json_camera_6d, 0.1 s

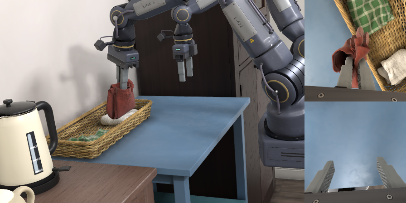R 124 -95 1852, 9 96 26, 40 -28 87, 70. L -95 -50 1597, -5 92 38, -57 -34 75, 9. Base. Camera 1337, -10 -96 -26
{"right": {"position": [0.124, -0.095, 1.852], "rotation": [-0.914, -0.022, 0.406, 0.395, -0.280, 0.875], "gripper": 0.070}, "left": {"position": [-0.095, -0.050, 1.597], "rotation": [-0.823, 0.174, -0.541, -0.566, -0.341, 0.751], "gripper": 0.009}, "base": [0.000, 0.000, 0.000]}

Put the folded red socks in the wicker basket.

{"right": {"position": [0.124, -0.095, 1.852], "rotation": [-0.914, -0.022, 0.406, 0.395, -0.279, 0.875], "gripper": 0.070}, "left": {"position": [-0.131, -0.060, 1.641], "rotation": [-0.698, 0.209, -0.685, -0.708, -0.345, 0.616], "gripper": 0.006}, "base": [0.000, 0.000, 0.000]}
